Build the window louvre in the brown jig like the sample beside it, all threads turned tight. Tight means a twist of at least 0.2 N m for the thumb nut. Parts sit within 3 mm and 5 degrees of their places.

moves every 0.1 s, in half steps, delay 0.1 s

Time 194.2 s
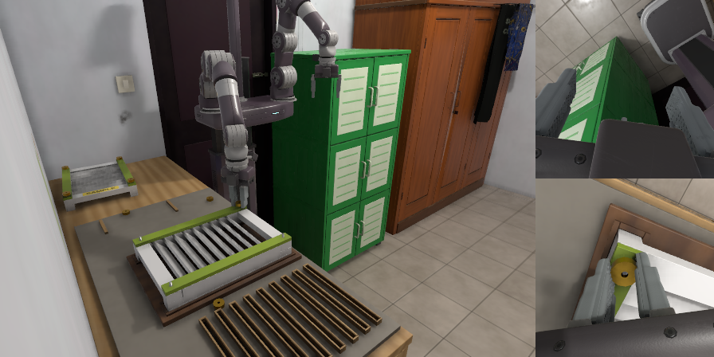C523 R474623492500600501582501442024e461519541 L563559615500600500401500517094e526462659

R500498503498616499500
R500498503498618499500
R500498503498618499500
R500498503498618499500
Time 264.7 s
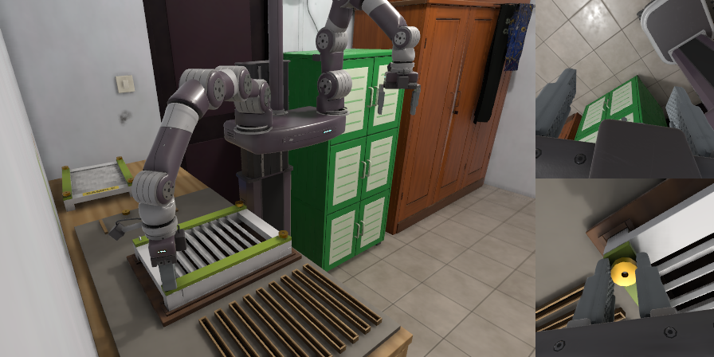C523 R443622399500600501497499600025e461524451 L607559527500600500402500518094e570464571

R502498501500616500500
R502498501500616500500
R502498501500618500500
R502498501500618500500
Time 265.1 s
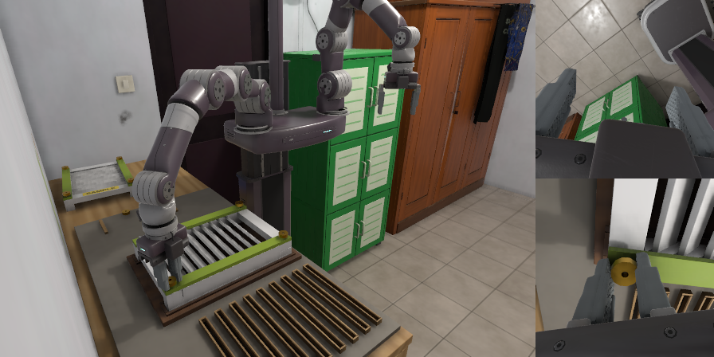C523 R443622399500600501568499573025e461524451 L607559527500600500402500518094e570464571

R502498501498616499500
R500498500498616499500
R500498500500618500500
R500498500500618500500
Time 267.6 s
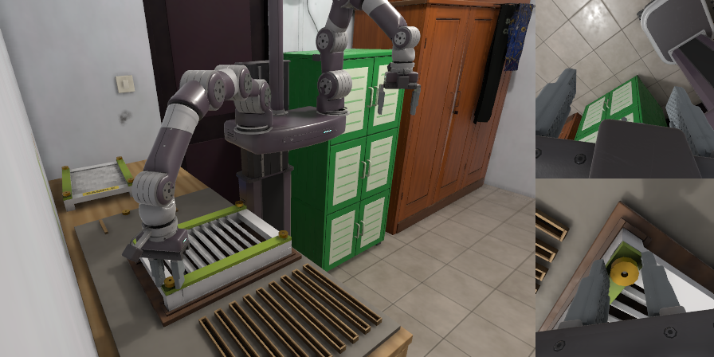C523 R443623399501600500401501516034e461525451 L607559527500600500402500518094e570464571

R500496503500492500500
R500498503500450500500
R500498503500406500500
R500498503500388500500
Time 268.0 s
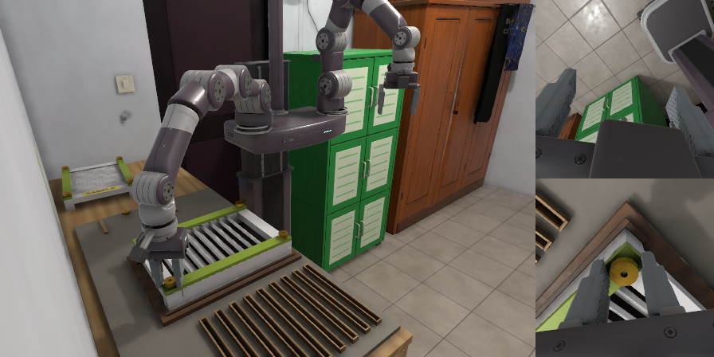C523 R443623399501600501401501490034e461525451 L607559527500600500402500518094e570464571

R500496503500384500500
R502496504500382500500
R502496504498382499500
R500498503498382499500
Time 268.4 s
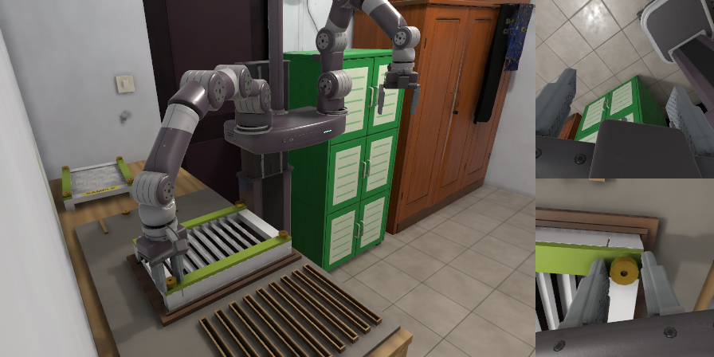C523 R443622399501600501455501410034e461525452 L607559527500600500402500518094e570464571

R500498503500384500500
R500498503500384500500
R500498503500382500500
R500498503500382500500
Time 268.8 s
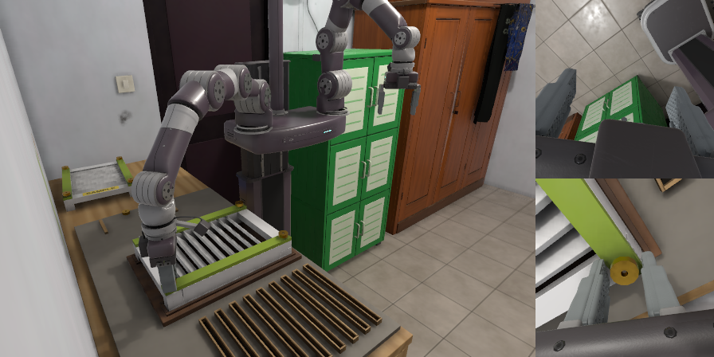C523 R443622399501600501532500405034e461525452 L607559527500600500402500518094e570464571

R502498504500384500500
R502498504500382500500
R500496503500382500500
R502496501500384500500e498494496 Le500502500
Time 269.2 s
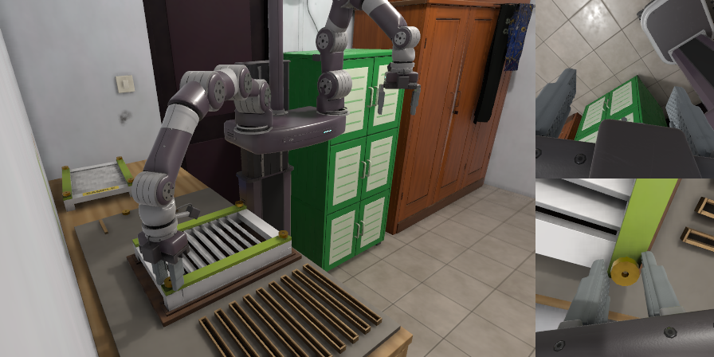C523 R443622399501600501597499477034e461525452 L607559527500600500402500518094e570464571

R500498503498382499500
R500498503498382499500
R499496502499384502500
R500496503499384502500
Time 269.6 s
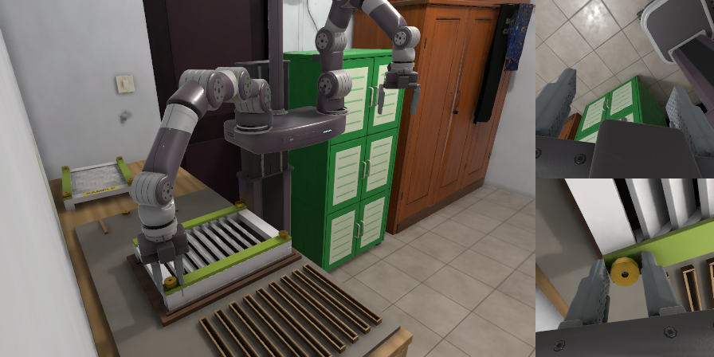C523 R443622399501600501579499562034e461524451 L607559527500600500402500518094e570464572

R502496501500382500500
R502498501500382500500
R500498503500384500500
R500498503500382500500
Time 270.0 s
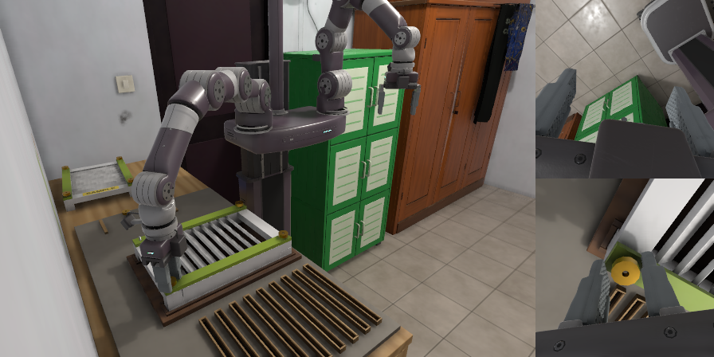C523 R443623399501600501512499599034e461525451 L607559527500600500402500518094e570464572

R500496503497382500500
R500496503497384500500
R500496503500392500466
R500498503500432500500
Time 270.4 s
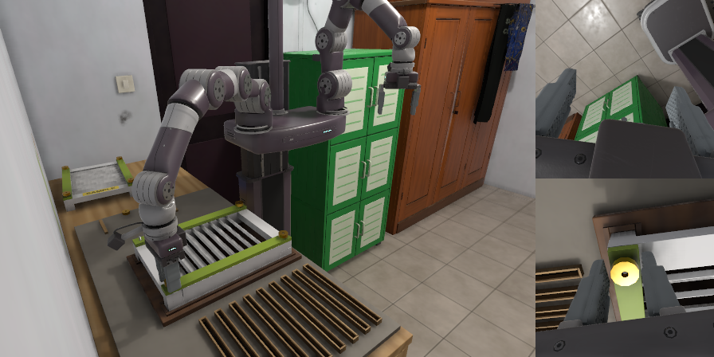C523 R443622399501600501424500565025e461524451 L607559527500600500402500518094e570464572

R500498503500476500500
hold
R500498503500510500500
R500498503500552500500
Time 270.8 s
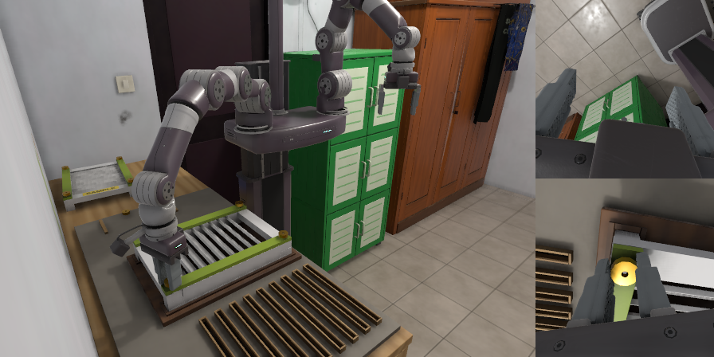C523 R443622399501600501418500557025e461524451 L607559527500600500402500518094e570464572

R500498503500594500500
R500498503500612500500
R500498503500616500500
R500498503500618500500
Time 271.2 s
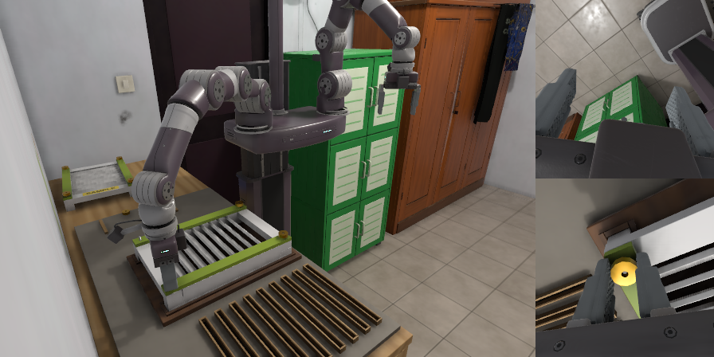C523 R443622399501600501485499599025e461524451 L607559527500600500402500518094e570464572

R500498503500618500500
R502498501500618500500
R502498501500616500500
R502498501500616500500
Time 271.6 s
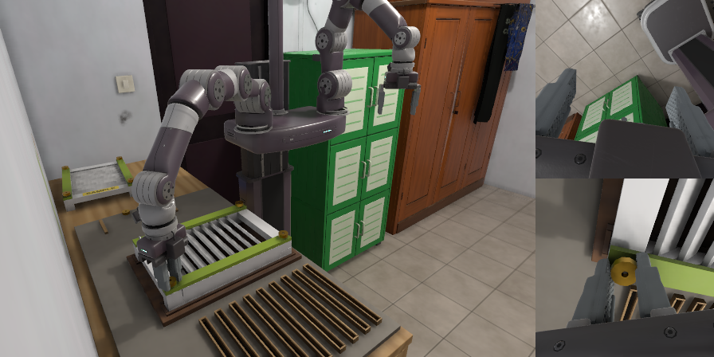C523 R443622399501600501568499573025e461524451 L607559527500600500402500518094e570464572

R502498501500618500500
R502498501500618500500
R502498501500618500500
R500498500500616500500
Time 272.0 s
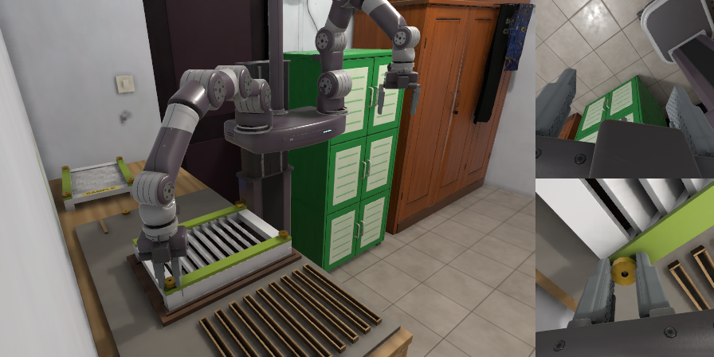C523 R443622399501600501600499503024e461524451 L607559527500600500402500518094e570464572

R499498502500616500500
R499498502500618500500
R499498502500618500500
R499498502500618500500
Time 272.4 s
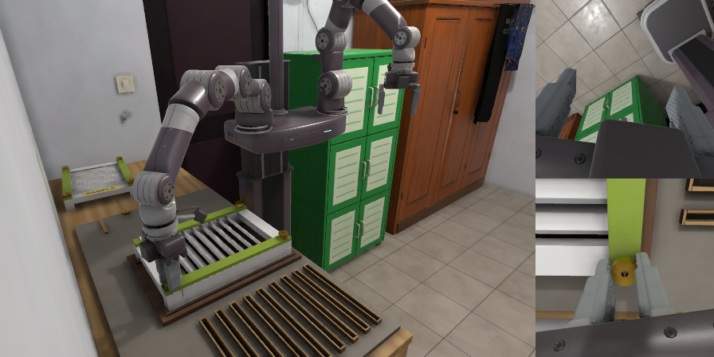C523 R443622399501600501556500417024e461525451 L608559527500600500402500518094e570464572

R499500502500616500500
R499500502500616500500
R499500502500618500500
R499500502500618500500
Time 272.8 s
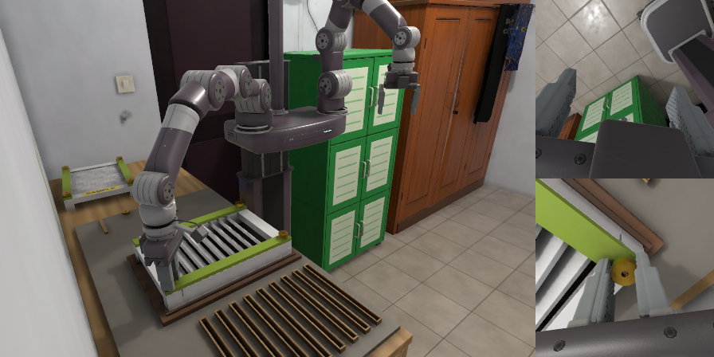C523 R443622399501600501470501405024e461525451 L608559527500600500402500518094e570464572

R500500503500618500500
R500500503500618500500
R500500503500618500500
R500500503500618500500
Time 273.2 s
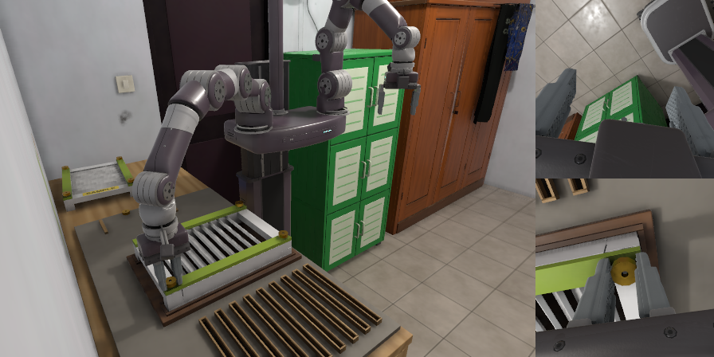C523 R443623399501600501406501465024e461525451 L607559527500600500402500518094e570464572

R500500503500608500500
R500500503500566500500
R500500503500524500500
hold
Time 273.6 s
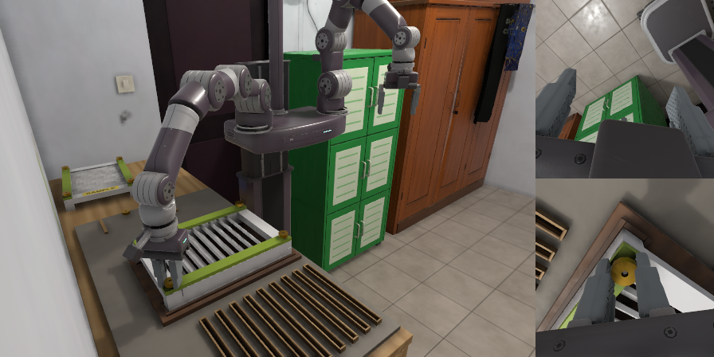C523 R443623399500600501401500516024e461525451 L607559527500600500402500518094e570464572

hold
R500500503500498500510
hold
hold
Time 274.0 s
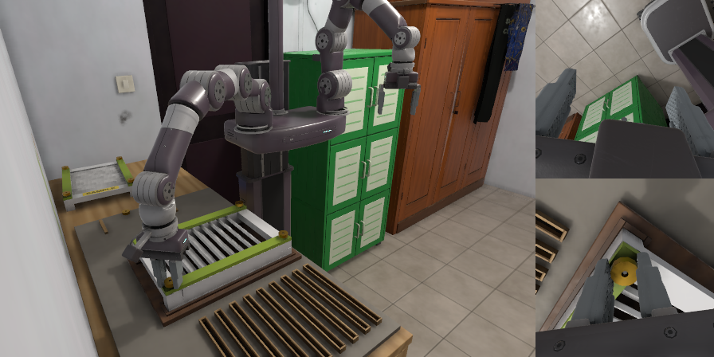C523 R443623399501600501401500517034e461525451 L607559527500600500402500518094e570464572

R500496503
R502496504500492500500
R502496504500450500500
R500496503500406500500
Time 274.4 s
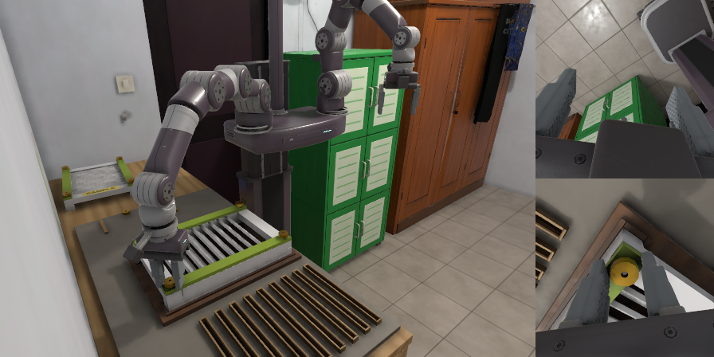C523 R443623399501600501400501500034e461525451 L607559527500600500402500518094e570464572

R500498503498386499500
R500498503498384499500
R500498503500382500500
R500498503500382500500
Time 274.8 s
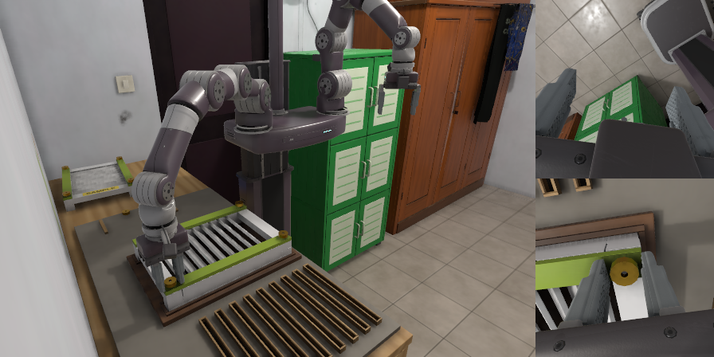C523 R443623399501600501437501423034e461525451 L607559527500600500402500518094e570464572

R500498503500384500500
R500496503500382500500
R502498504500382500500
R502498504500384500500
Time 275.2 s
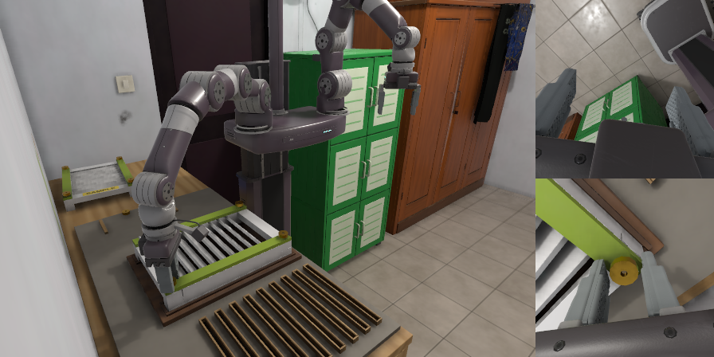C523 R443623399501600501521501402034e461525451 L607559527500600500402500518094e570464572

R500498503500384500500
R500496503498382499500
R500498503500382500500
R500498503500384500500
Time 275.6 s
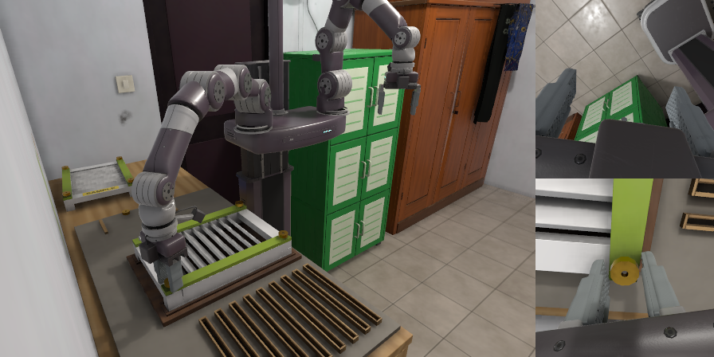C523 R443623399501600501584499446034e461525452 L607559527500600500402500518094e570464572

R500496503500384500500
R500496503500384500500
R500498503500382500500e498494496 Le500502500
R500498503500382500500
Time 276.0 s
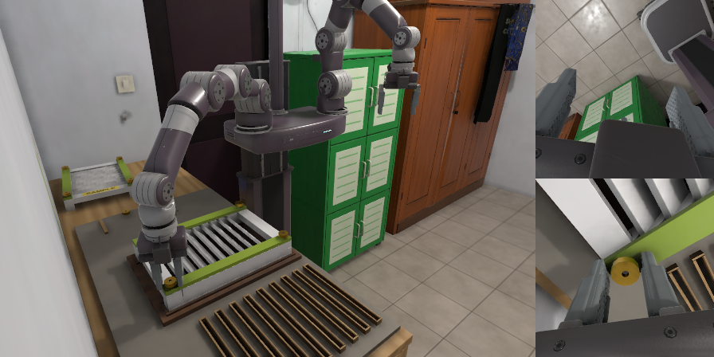C523 R443623399501600501590499543034e461525451 L607559527500600500402500518094e570464572

R500498503498384499500
R502496501497382500500
R500496503499382502500
R500496503500384500500
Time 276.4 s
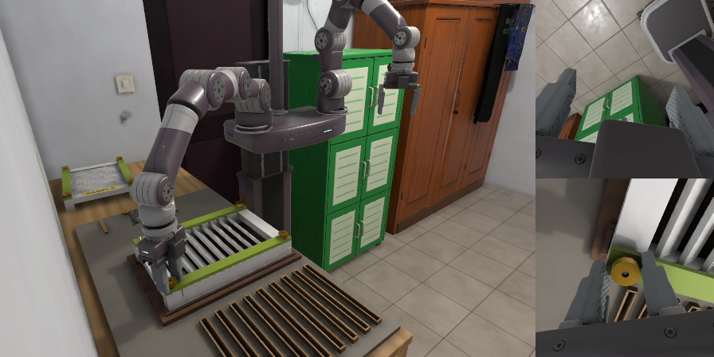C523 R443623399501600501522499597034e461524451 L607559527500600500402500518094e570464572

R502498501500384500500
R500498503499384502500
R500498503498382499500
R500496503498390499466
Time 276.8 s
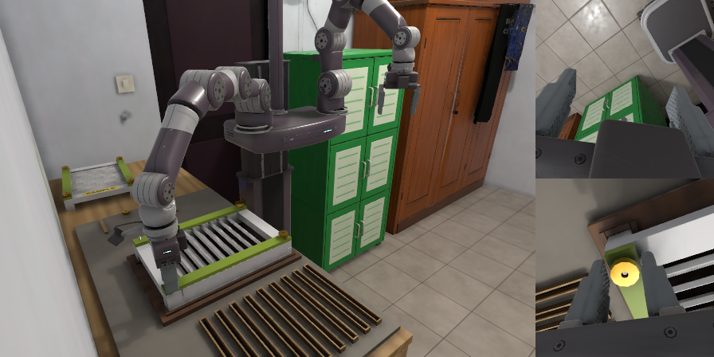C523 R443623399501600501438500578034e461525451 L607559527500600500402500518094e570464572

R500496503500432500500
R500496503
R500496503499498502500
R500496503499508502500
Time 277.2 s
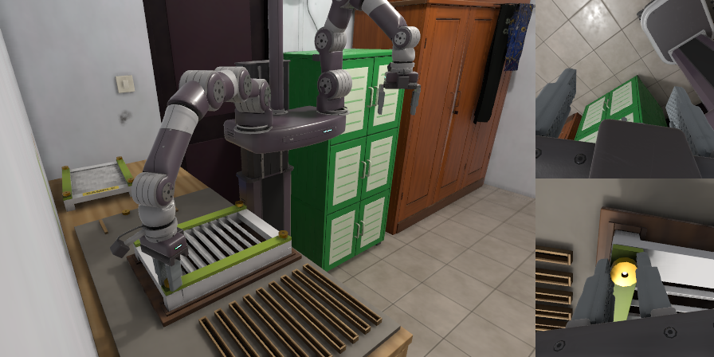C523 R443623399501600501417500556025e461525451 L607559527500600500402500518094e570464572

R500496503500550500500
R500496503500594500500
R500496503500614500500
R500496503500616500500
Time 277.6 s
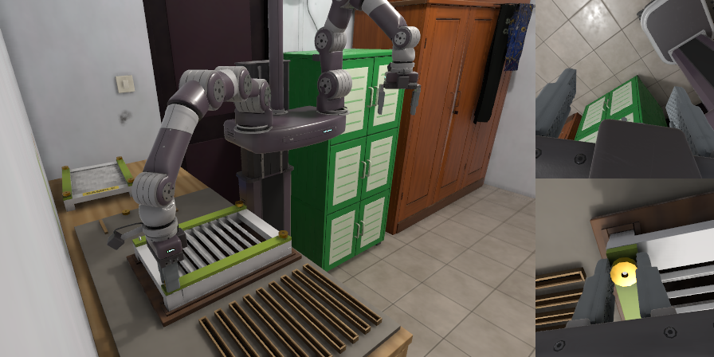C523 R443623399501600501453500588025e461524451 L607559527500600500402500518094e570464572

R500496503500616500500
R500496503500618500500
R500496503500618500500
R500496503500618500500
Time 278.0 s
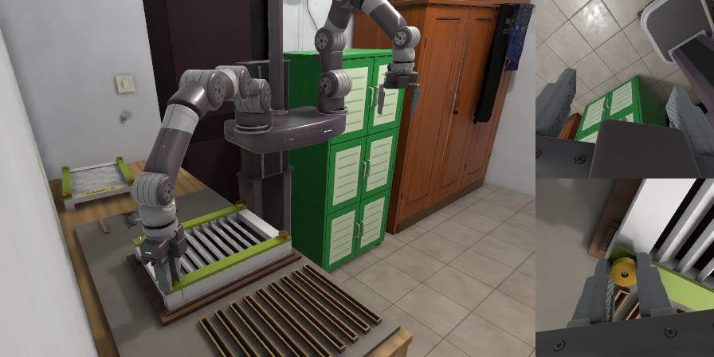C523 R443623399501600500550499587025e461524451 L607559527500600500402500518094e570464572

R500496503500618500500
R500496503500618500500
R500496503501616498500
R500496503501616498500
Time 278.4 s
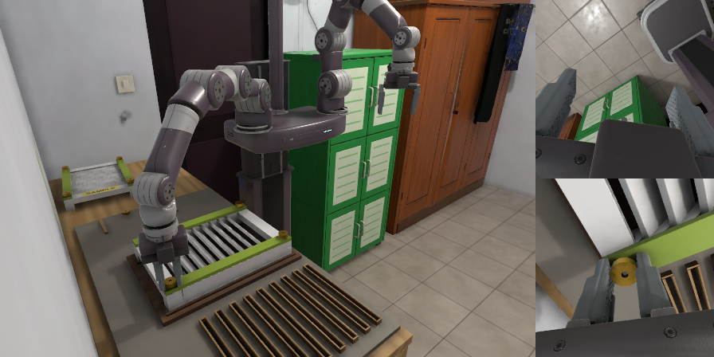C523 R443623399500600501597499525025e461524451 L607559527500600500402500518094e570464572

R500496503500618500500
R500496503500618500500
R500496503500616500500
R500498503500618500500
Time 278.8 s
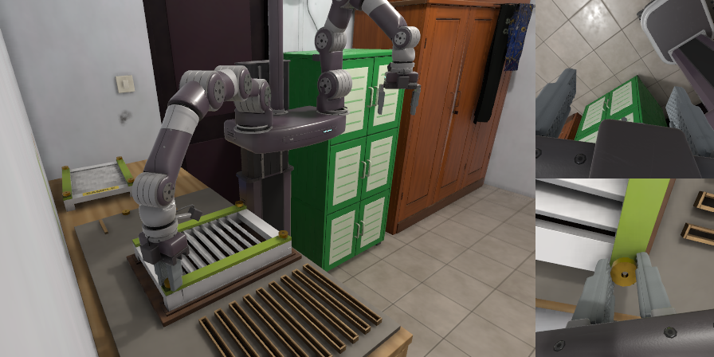C523 R443623399501600501573500432025e461525451 L607559527500600500402500518094e570464572

R500498503500618500500
R500498503500618500500
R500498503500618500500
R500498503500616500500
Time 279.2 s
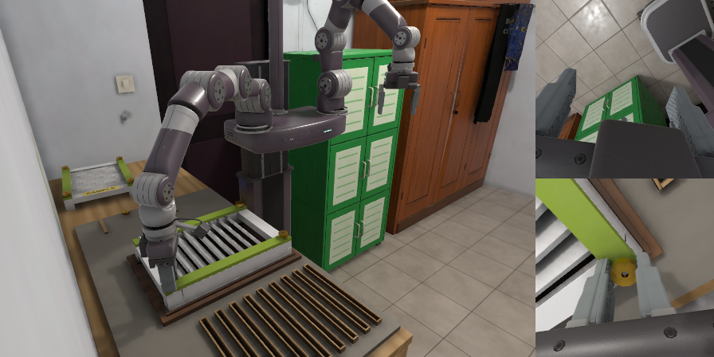C523 R443623399501600501503501400025e461525451 L607559527500600500402500518094e570464572

R500498503500618500500
R500498503500618500500
R500498503500616500500
R500498503500616500500
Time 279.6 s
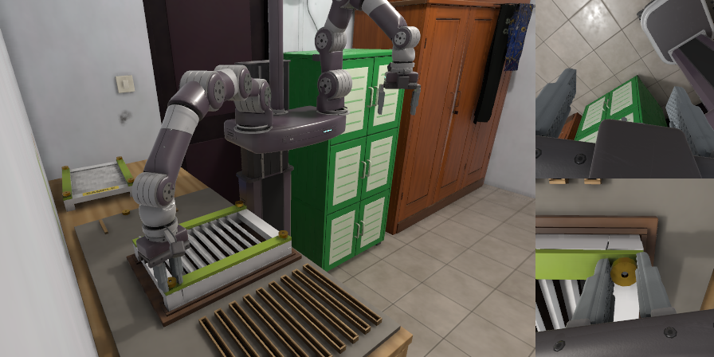C523 R443623399501600500417501444025e461525451 L607559527500600500402500518094e570464572

R500498503500618500500
R500498503500610500500
R502498501500568500500
R502498501500524500500
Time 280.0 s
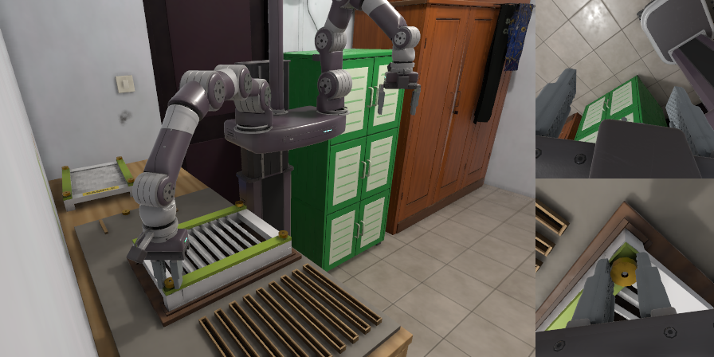C523 R443623399501600500401501512025e461525451 L607559527500600500402500518094e570464572

hold
hold
R500498503500500500510
R500498503500500500509
hold
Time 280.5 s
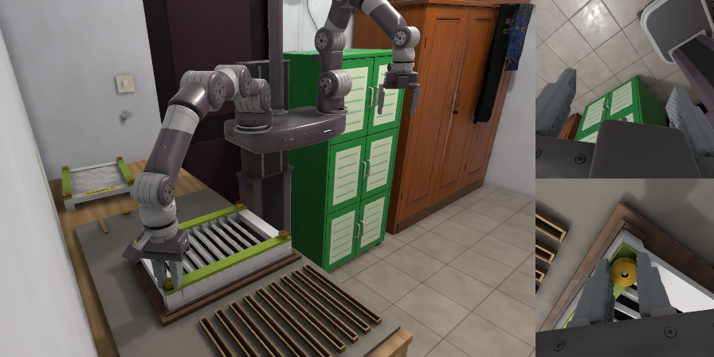C523 R443623399500600500401500517035e461525451 L607559527500600500402500518094e570464572

R502496501
R502496501500492500500
R500496503500454500500
R500496503500416500500
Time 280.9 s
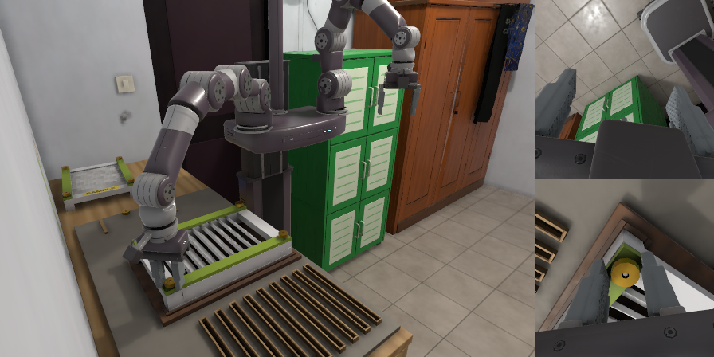C523 R443623399501600501400500509034e461525451 L607559527500600500402500518094e570464572

R500498503500398500500
R500498503500396500500
R500498503500396500500
R500496503498394499500
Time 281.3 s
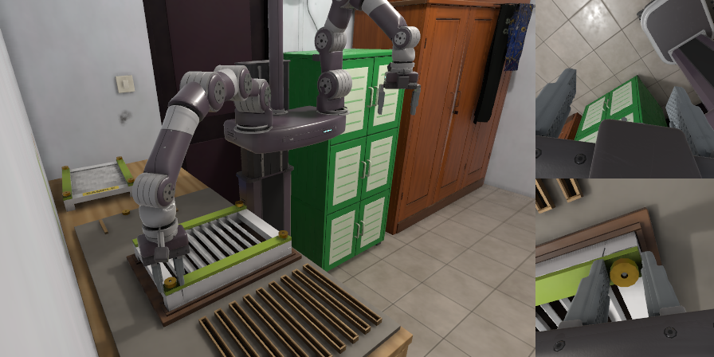C523 R443623398500600501422501438034e461525451 L607559527500600500402500518094e570464572

R502496504498394499500
R502498504500396500500
R500498503500396500500
R500498503500394500500
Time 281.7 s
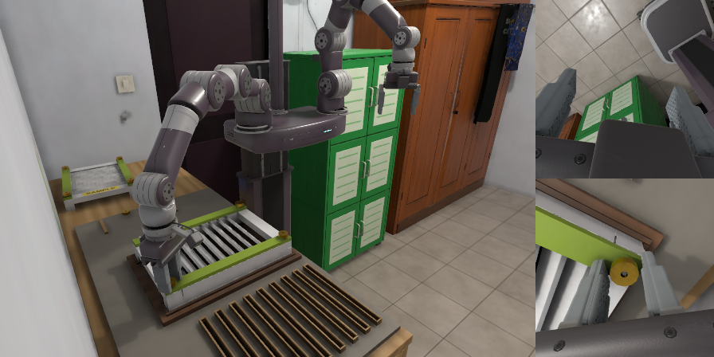C523 R443623399501600501491501400034e461525451 L607559527500600500402500518094e570464572

R500498503500394500500
R500498503500396500500
R500496503500396500500
R502496504500396500500
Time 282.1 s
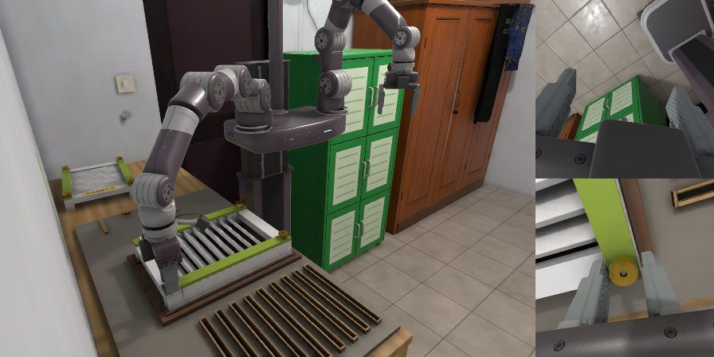C523 R443623399501600501566500425034e461526451 L607559527500600500402500518094e570464572

R502498504500394500500
R500498503500394500500
R500498503500396500500
R500496503498404499466
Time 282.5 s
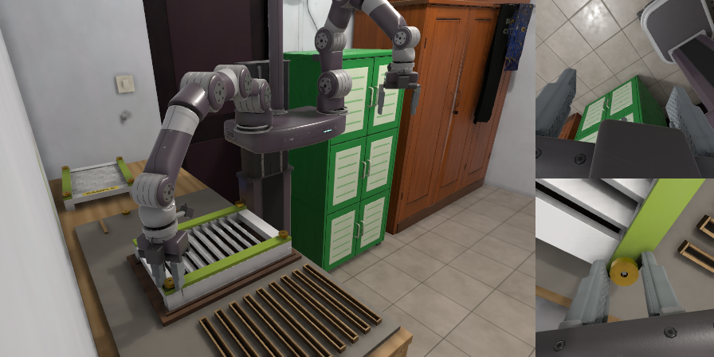C523 R443623399501600501600499495034e461526451 L607559527500600500402500518094e570464572

R500496503498440499500
R500498503499478502500
hold
R500498503500510500500
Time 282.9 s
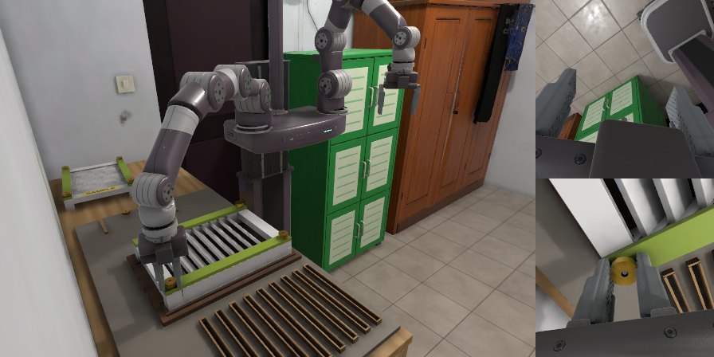C523 R443623399501600501595499532025e461525451 L607559527500600500402500518094e570464572

R500498503500550500500
R500498503500590500500
R500498503500608500500
R500498503500612500500
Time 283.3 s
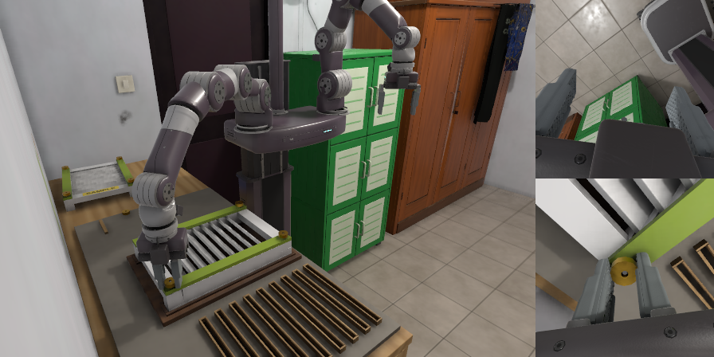C523 R443623399501600501599499486025e461525451 L607559527500600500402500518094e570464572

R502498501500612500500
R502498501500612500500
R502496501500612500500
R502496501500612500500
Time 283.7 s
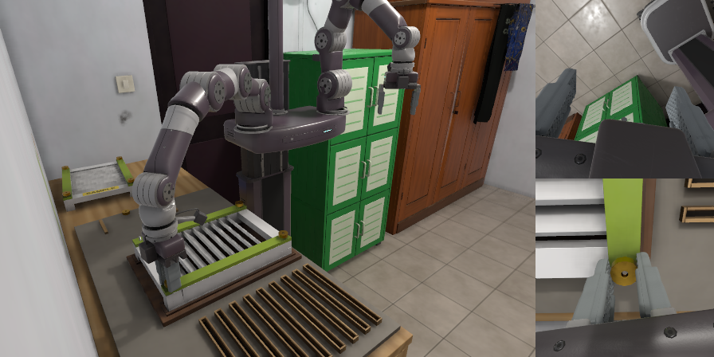C523 R443623399501600500554500416025e461526451 L607559527500600500402500518094e570464572

R502496501500612500500e498496496 Le500502500
R502496501500612500500
R502496501500612500500
R502496501500606500500
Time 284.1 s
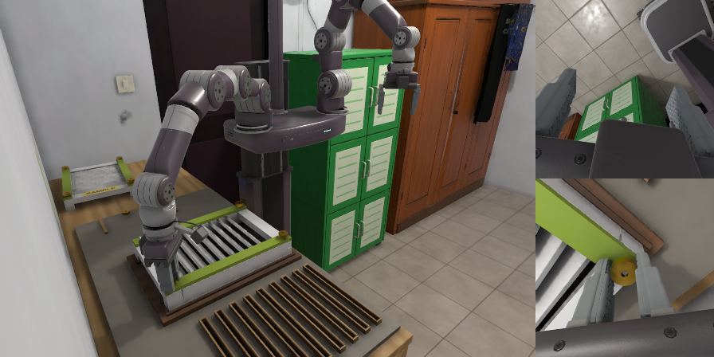C523 R443623399500600500471501404025e461525451 L607559527500600500402500518094e570464572

R502496501500566500500
hold
R502496501498506499500
hold
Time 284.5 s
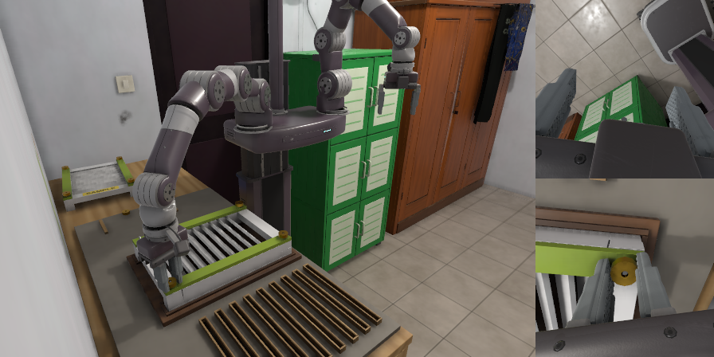C523 R443623399500600501438501422025e461525451 L607559527500600500402500518094e570464572

hold
R502496501500516500500
R502496501500528500500
R502496501500522500500
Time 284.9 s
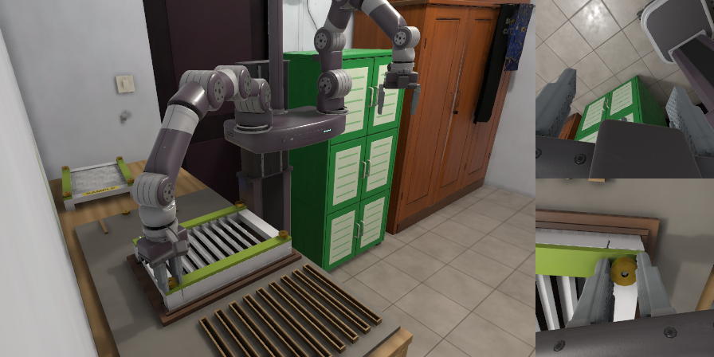C523 R443623399501600501432501427026e461525451 L607559527500600500402500518094e570464572

hold
hold
R500496503500520500500
R500496503500534500500
